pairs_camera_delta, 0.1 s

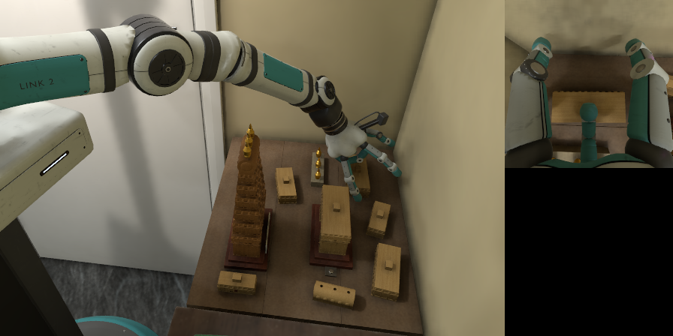R 281 0 1054, 57 64 51, -72 69 -7, 120, tips 0 -93 146, 86 -28 146, 53 73 146, 12 -17 93, -85 -28 147. Base. Camera 753, 0 -74 -67

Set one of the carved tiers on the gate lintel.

position x=+0 y=+0 z=+0 rotation rx=+0.1 ry=+0.0 rz=+0.0 grip=-4 thumb thumb_x=+0 thumb_y=+0 thumb_z=+0 index index_x=+0 index_y=+0 index_z=+0 middle middle_x=-3 middle_y=-4 middle_z=+1 ring ring_x=+0 ring_y=+0 ring_z=+0 little little_x=+4 little_y=+2 little_z=+0 | base forward=+0 left=+0 turn_left=+0.0
